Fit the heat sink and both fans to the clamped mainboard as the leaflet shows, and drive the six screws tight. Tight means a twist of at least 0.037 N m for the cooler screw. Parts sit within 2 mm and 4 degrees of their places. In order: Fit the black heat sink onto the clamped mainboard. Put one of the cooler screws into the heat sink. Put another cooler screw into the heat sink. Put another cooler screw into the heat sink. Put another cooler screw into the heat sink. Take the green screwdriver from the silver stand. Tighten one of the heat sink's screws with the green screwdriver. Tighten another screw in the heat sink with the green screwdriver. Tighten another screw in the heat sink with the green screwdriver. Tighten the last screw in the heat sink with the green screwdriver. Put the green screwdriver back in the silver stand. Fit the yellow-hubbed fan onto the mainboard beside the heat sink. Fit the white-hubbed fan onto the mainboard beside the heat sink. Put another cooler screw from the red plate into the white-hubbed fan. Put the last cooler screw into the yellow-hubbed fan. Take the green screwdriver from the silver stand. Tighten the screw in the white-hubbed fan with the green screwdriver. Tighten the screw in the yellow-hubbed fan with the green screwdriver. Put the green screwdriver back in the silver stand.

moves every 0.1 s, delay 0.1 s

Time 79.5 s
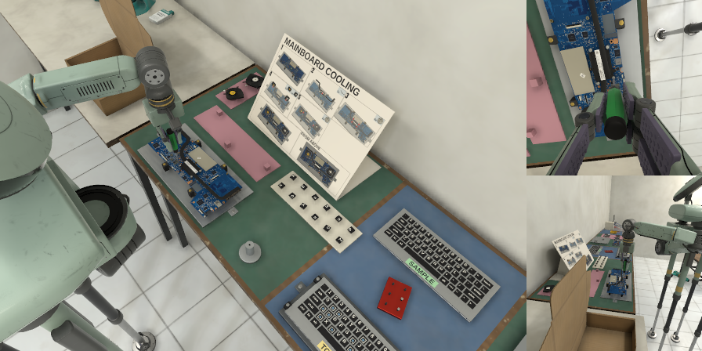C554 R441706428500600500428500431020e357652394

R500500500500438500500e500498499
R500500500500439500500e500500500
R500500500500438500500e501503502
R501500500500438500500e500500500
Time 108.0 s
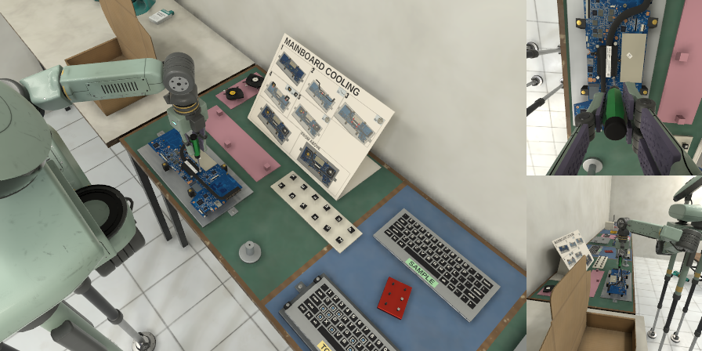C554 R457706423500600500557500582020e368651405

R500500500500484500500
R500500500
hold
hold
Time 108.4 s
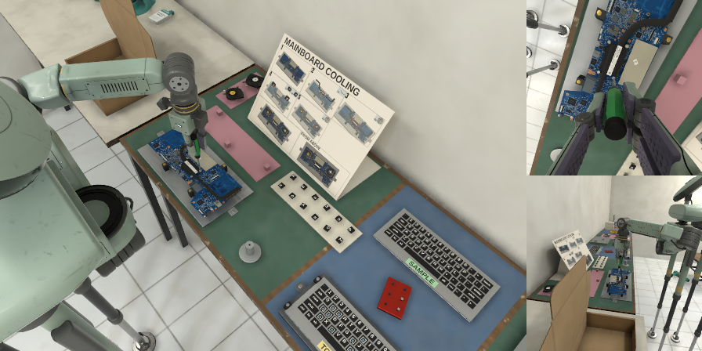C554 R457706423500600500544500590020e368650404

R500502500
R500504500500504500500
R500504499500524500500
R500502500500546500500
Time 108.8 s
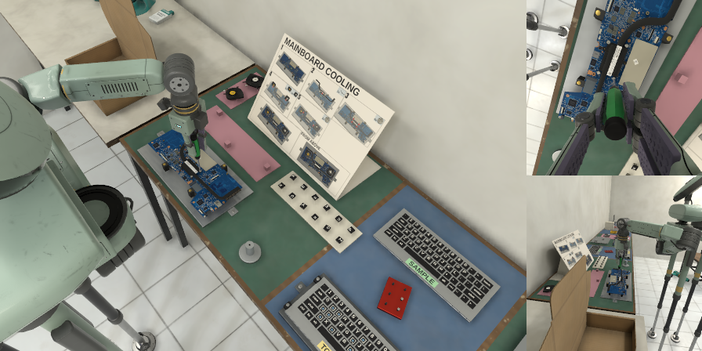C554 R456707423500600500555500583020e368652405

R500501500500559500500
R500501500500562500500
R500501500500563500500e501518508
R500501500500562500500e500510504
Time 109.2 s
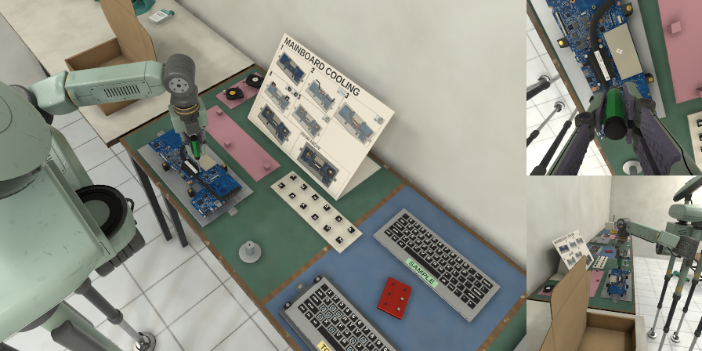C554 R457707423500600500599500514020e368661409

R500501500500563500500e499501500
R500501500500563500500e499501500
R499501500500563500500e499500499
R499501500500561500500e500504501
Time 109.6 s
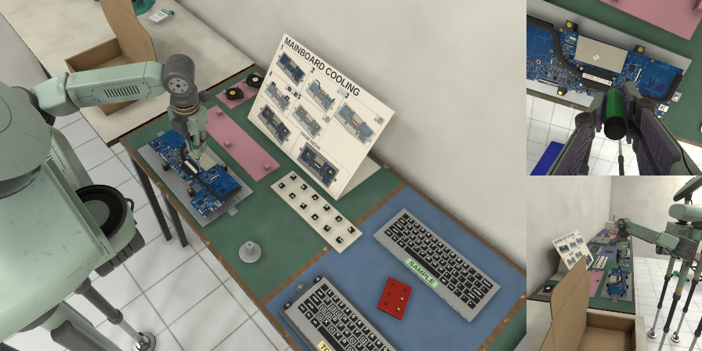C554 R456707423500600500574500433020e368662409

R500501500500561500500e501502501
R500501500500562500500e501499500
R500501500500562500500e499501500
R499501500500562500500e499497498
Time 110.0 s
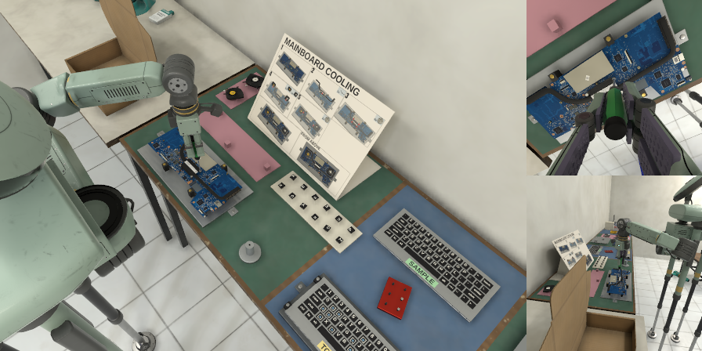C554 R456707423501600500496500400020e368662409

R500501501500562500500e501501501
R500501501500561500500e501499500
R500501501500563500500e501499500
R500501500501562500500e500500500
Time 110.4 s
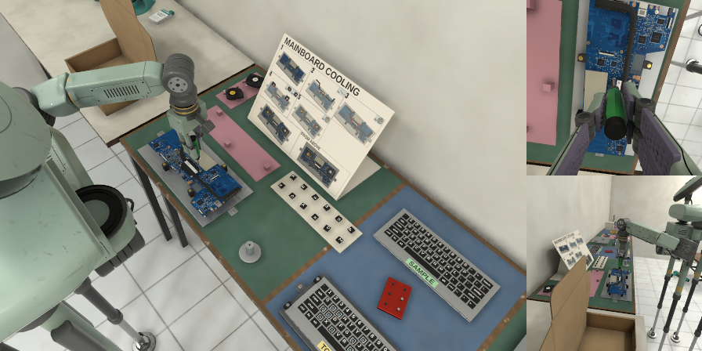C554 R456707423500600499422500438020e368662409

R500501500501563500500e501502501
R501501500501562500500e501503502
R501501501500561500500e501499500
R501501501500558500500e501500501
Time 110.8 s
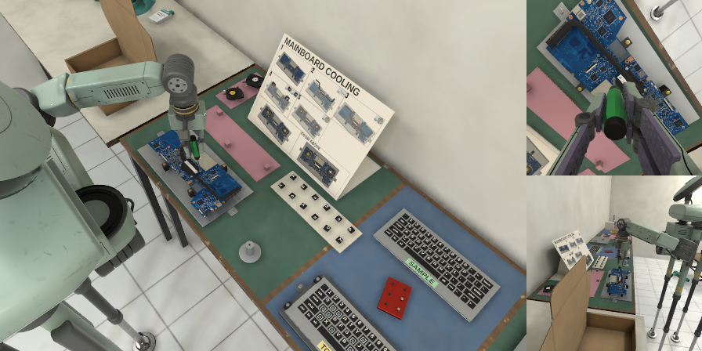C554 R456707423500600500402500520020e368662410

R500498500500536500500
R500496500500507500500
R500496500500475500500
R499498500500452500500
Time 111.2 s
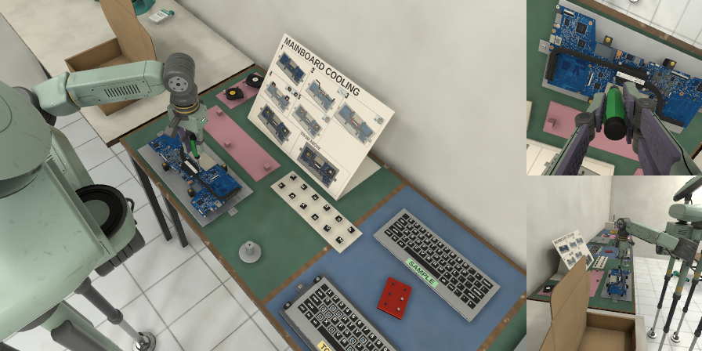C554 R456706423500600500407500537020e368660409

R499500500500441500500e499480490
R500500500500438500500
R500500500500438500500e499487493
R500500499500439500500e499493496
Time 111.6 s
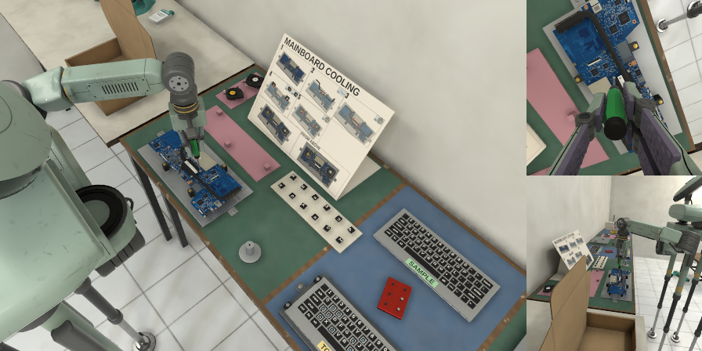C554 R456706423500600500411500455020e368652405

R500500499500439499500e499501499
R500500500500438500500e499501500
R500500500500439500500e500498499
R500500500500439500500e500500500
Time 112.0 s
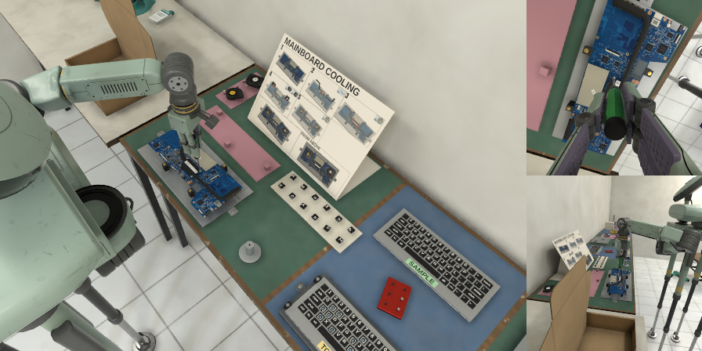C554 R456706423500600500475500403020e368652405

R500499500500438500500e500502501
R500499500500438500500e499501500
R501500500500439500500e501501501
R501500500500438500500e501497499
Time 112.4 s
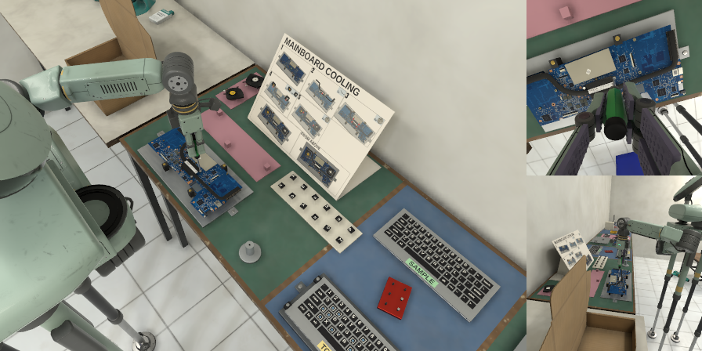C554 R456706423500600500559500419020e368652405

R500500500500439500500e501499500
R500500500500439500500e500502501
R500500500500438500500e500500500
R500500500500439500500e501501501
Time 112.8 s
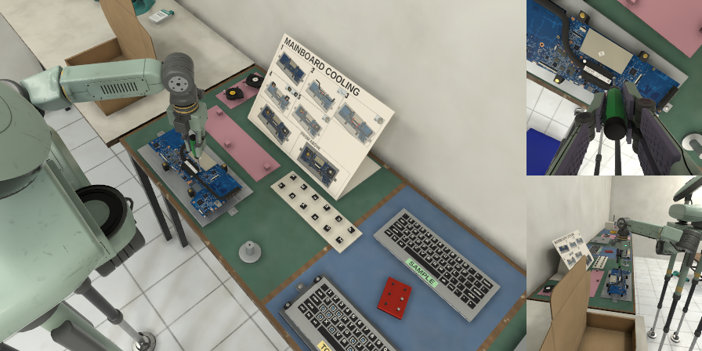C554 R456706423500600500600500490020e368652405

R500500500500438500500e501498500
R501500500500439500500e501502502
R500500501499438500500e501497499
R500500500500442500500
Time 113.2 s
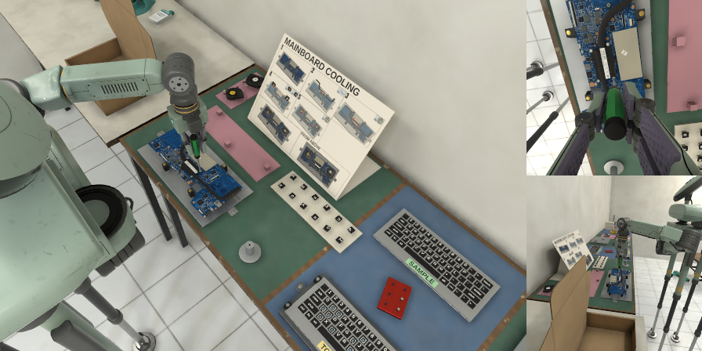C554 R457706423500600500571500571020e368652405

R500500500500463500500e500487493
hold
hold
R500500500500500500500
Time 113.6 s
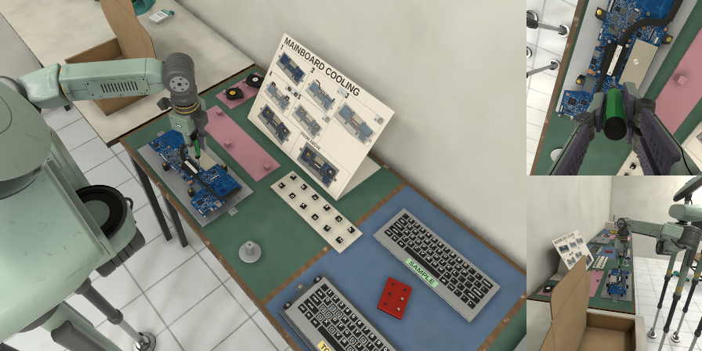C554 R457706423500600500545500590020e368649403

hold
hold
R499502500
R499504500500504500500
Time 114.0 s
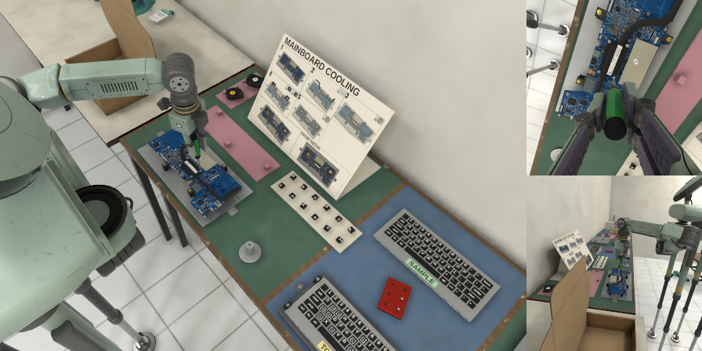C554 R457706423500600500544500590020e368649403

R500504500500524500500
R500502500500546500500
R500501500500560500500
R500501500500562500500
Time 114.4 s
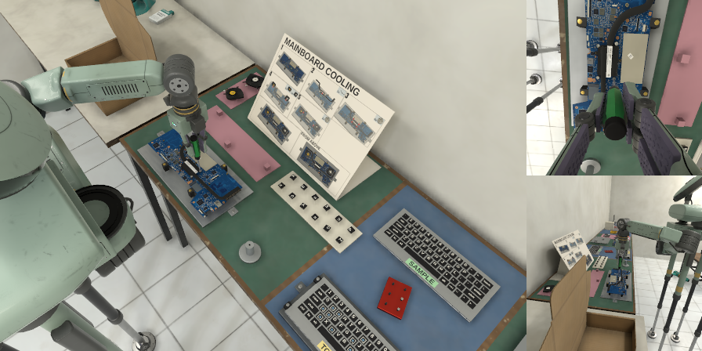C554 R456707423500600500584500555020e368656407

R500501500500562500500e502524511
R500501500500562500500e501514506
R500501500500563500500e500502501
R500501500500562500500e500501500
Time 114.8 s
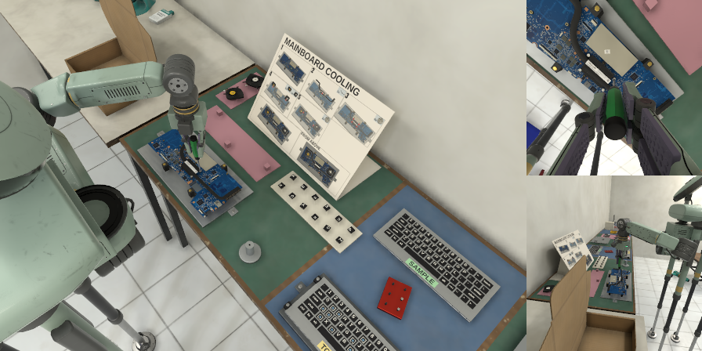C554 R456707423500600500596500472020e368662410

R500501500500563500500e500498499
R500501500500562500500e501500500
R500501500500563500500e500500500
R499501500500563500500e500504501
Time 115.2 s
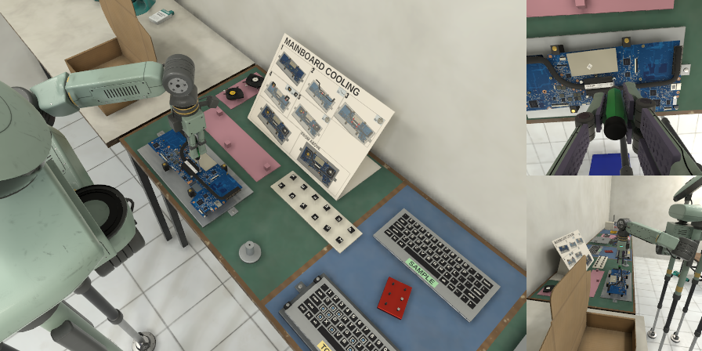C554 R456707423500600500540500408020e368662409

R499501500500563500500e501503501
R500501500500563500500e500500500
R500501500500562501500e501500501
R500501501500563501500e502496500
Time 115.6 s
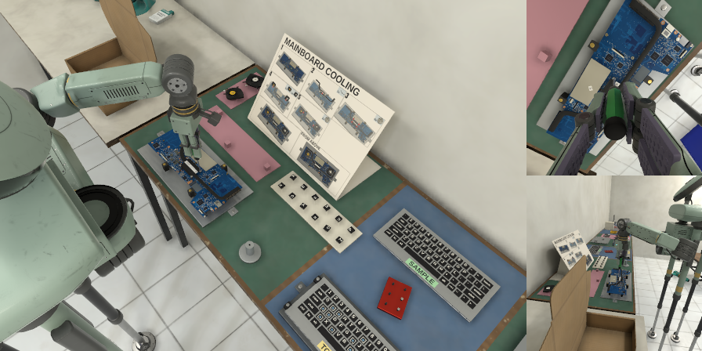C554 R456707423500600500455500411020e368662410

R500501501500562500500e500500500
R500501501500562500500e499498499
R500501500500563500500e501504502
R500501500500562500500e501501501
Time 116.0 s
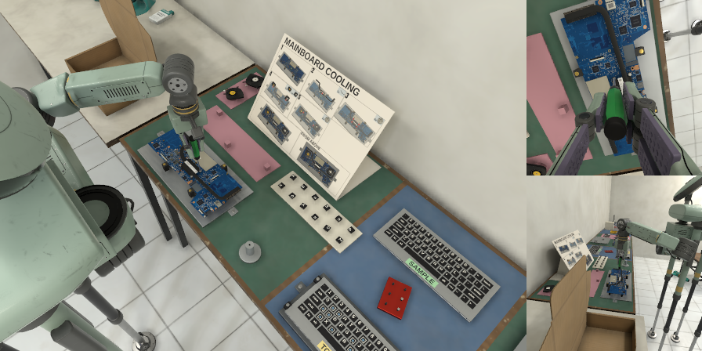C554 R456707423500600500403500477020e368662410

R500501500500563500500e500500500
R500500500500557500500e500498499
R500498500500535500500
R500496500500507500500
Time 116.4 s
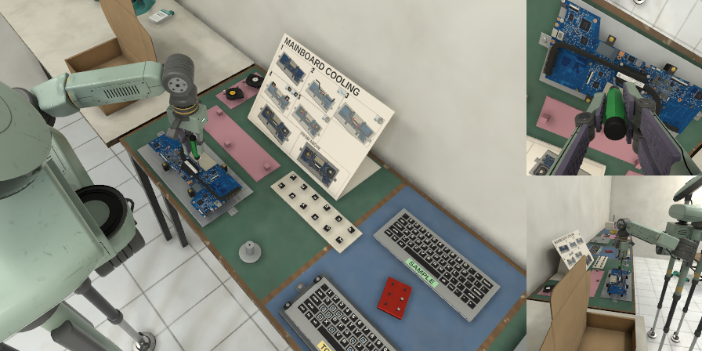C554 R456707423500600500412500548020e368662409

R500496500500475500500e500484494
R500498500500452501500e499480492
R500500500500441500500
R500500500500439500500
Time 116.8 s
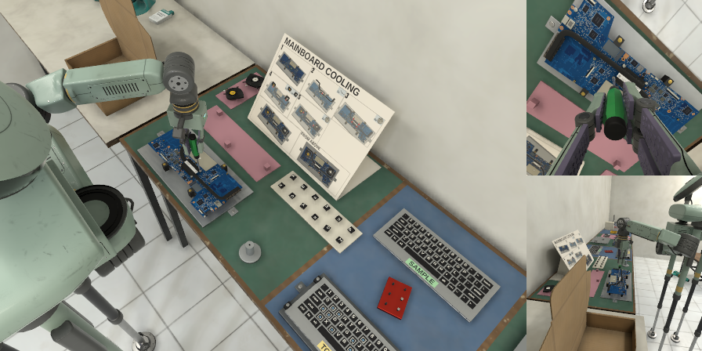C554 R456706423500600500400500496020e368655407

R499499500500439500500e499489494
R500499499500439500500e499496498
R500500500500439500500e499500500
R500501500500440500500e500503501
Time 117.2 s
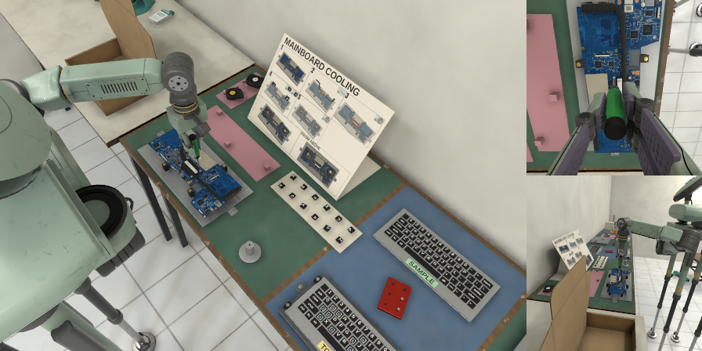C554 R456706423500600500438500421020e368652405

R500500500500440500500e500501500
R501500500500439500500e500500500
R500499500500438500500e500502501
R500500499500439500500e500500500
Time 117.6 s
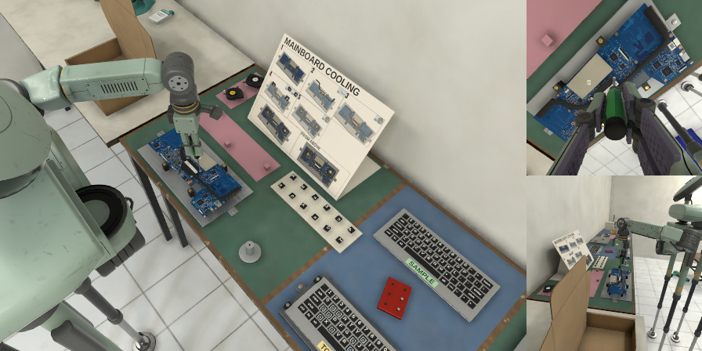C554 R456706423500600500519500402020e368653405

R500500499500439500500e501500500
R500500500500439500500e501497499
R501500500500439500500e501499500
R500500500500439500500e501503502
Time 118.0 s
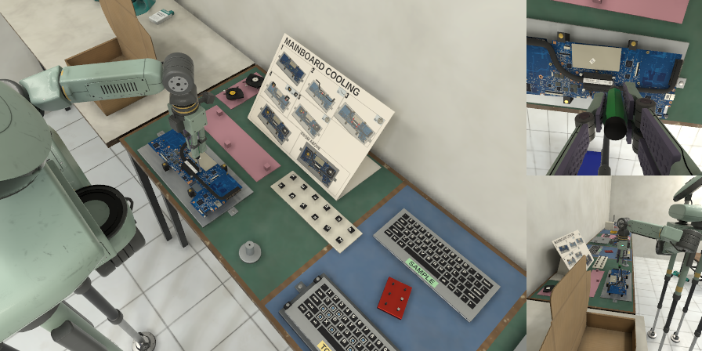C554 R456706423500600500586500450020e368652405

R500500500500438500500e501500500
R500500501500440500500e501500500
R500500501500438500500e501495498
R501500500500438500500e501503503
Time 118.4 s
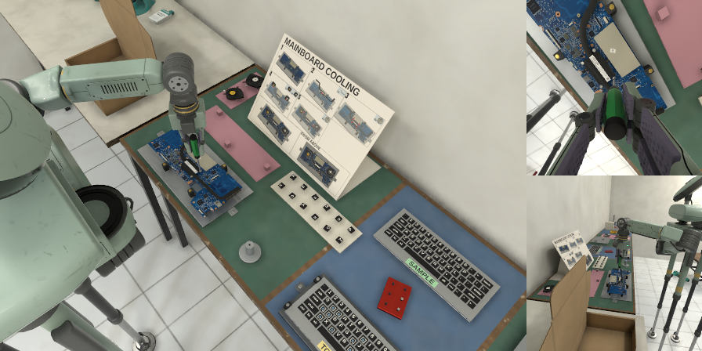C554 R456706423500600500594500534020e368652405

R500500500500439500500e501497499
R500500500500443500500e501502501
R500500500500463500500e500504502
R500499500500484500500
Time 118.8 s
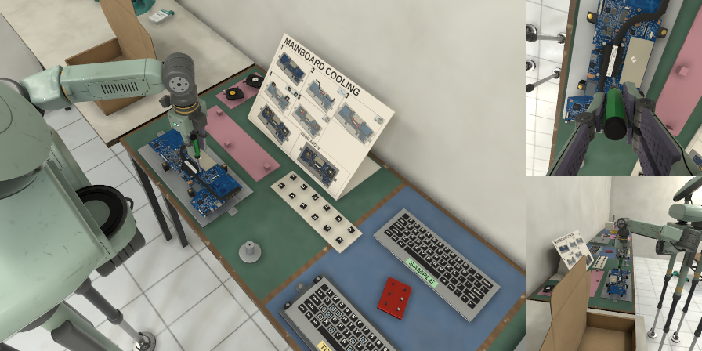C554 R456706423500600500547500588020e368653405

R500500500
hold
hold
R500502500
R500505500500504500500
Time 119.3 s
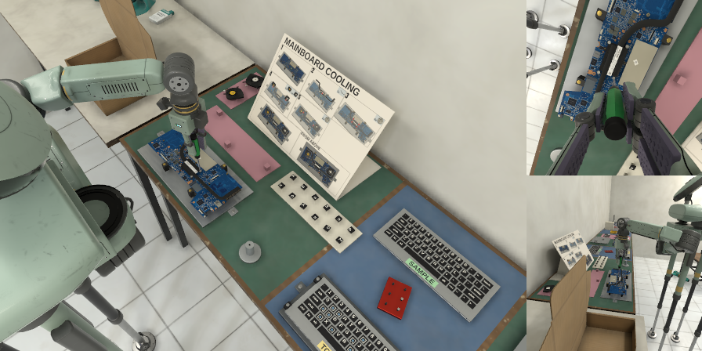C554 R456706423500600500544500590020e368653406

R500504500499524500500
R500501500500546500500
R500501500500558500500
R500501500500562500500e501516507
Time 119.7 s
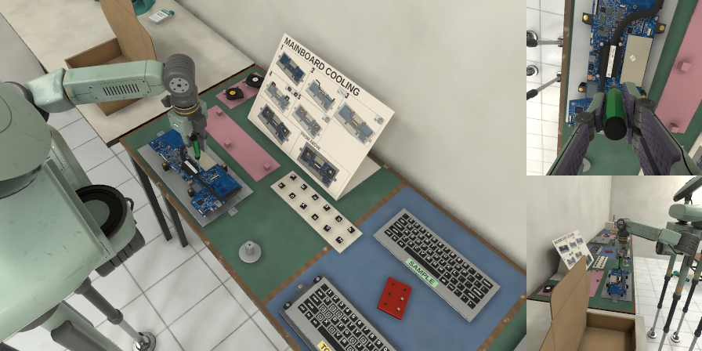C554 R456707423500600500578500563020e368660409

R500501500500562500500e500510504
R500501500500563500500e499501500
R500501500500563500500e501505502
R500501500500562500500e499502500
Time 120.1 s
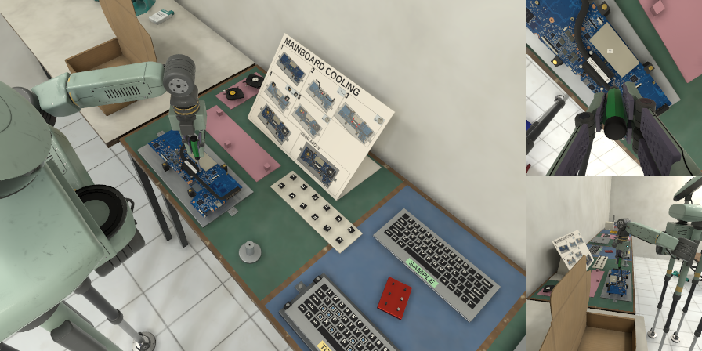C554 R457707423500600500598500482020e368662410

R500501500500563500500e499500499
R499501500500561500500e500499499
R499501500500562500500e498498498
R499501500500561500500e500501500
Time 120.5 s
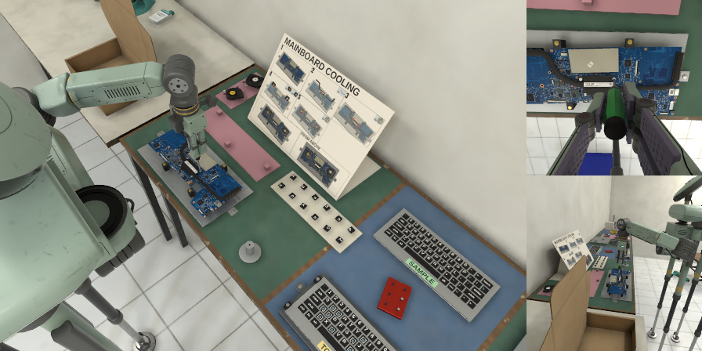C554 R456707423500600500549500413020e368662409

R500501500500562500500e500498499
R500501500500562501500e501500501
R500501500500563500500e501499500
R500501501500562500500e502503502
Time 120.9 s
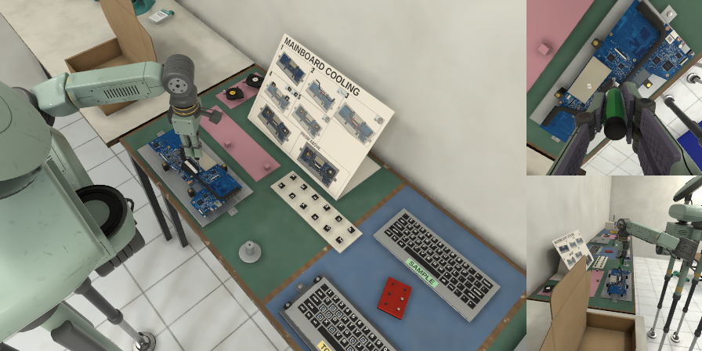C554 R456707423500600500465500406020e368662409

R500501501500562500500e500500500
R500501500500561500500e500500500
R500501500500562500500e500500500
R500501500500562500500e500498499
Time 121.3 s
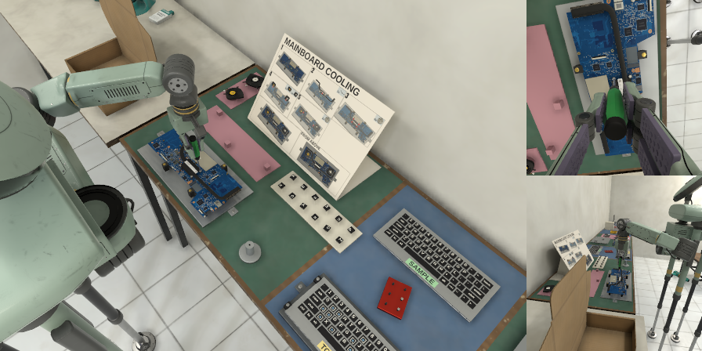C554 R456707423500600500406500467020e368662410

R500501500500562500500e501502501
R500500500500558500500e500497499
R501498500500535500500
R500496500500507500500e500490496
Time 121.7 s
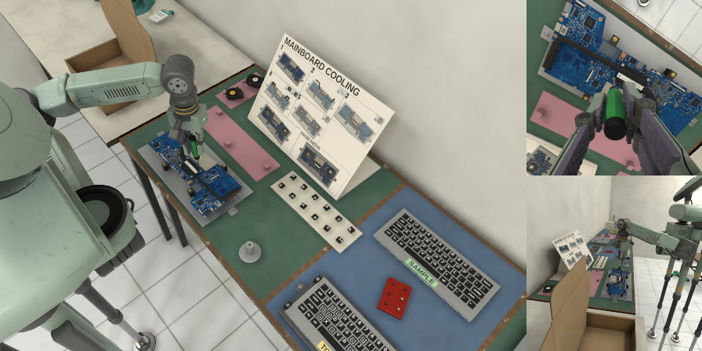C554 R456707423500600500411500546020e368661409

R500496500500475500500e500483493
R500498500500452500500e499482492
R500500500500440500500
R500500500500438500500e499487493
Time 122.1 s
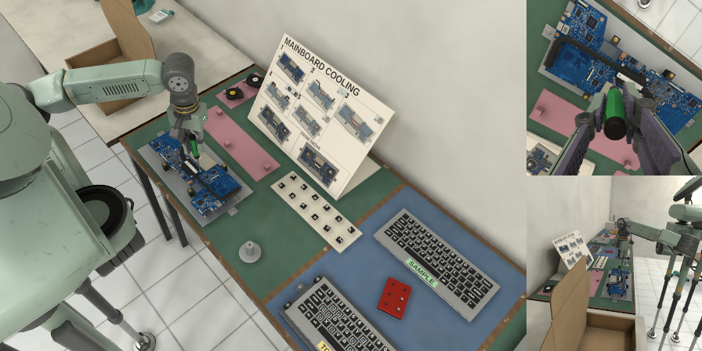C554 R456706423500600500400500508020e368654406

R500500500500438500500e499489494
R500500500500439500500e500500500
R500500500500438500500e499497498
R500500500500438500500e499501500
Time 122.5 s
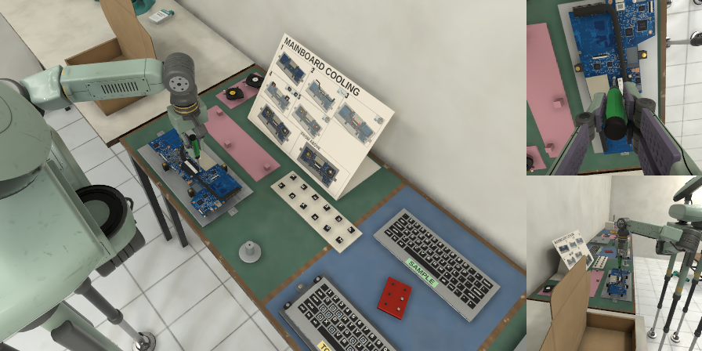C554 R456706423500600500430500428020e368652405

R500499500500440500500e500504502
R500499500500439500500e500500500
R500500500500440500500e500500500
R500500499500438500500e500497498
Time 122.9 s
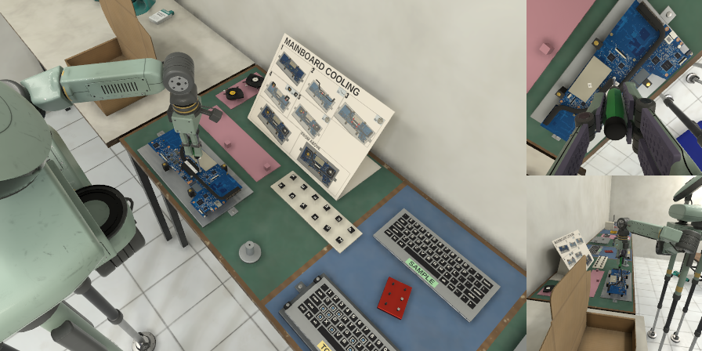C554 R456706423500600500508500400020e368652405

R501500500500439500500e500499500
R500500500500439500500e501503502
R500500500500439500500e500500500
R500500500500438500500e500500500
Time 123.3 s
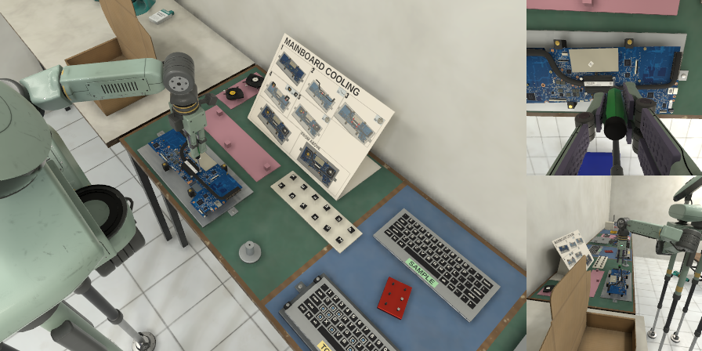C554 R456706423500600500581500441020e368652405

R500500500500438500500e501502501
R500500500500438500500e501500500
R500500500500439500500e502501501
R500499500500440500500e501496499
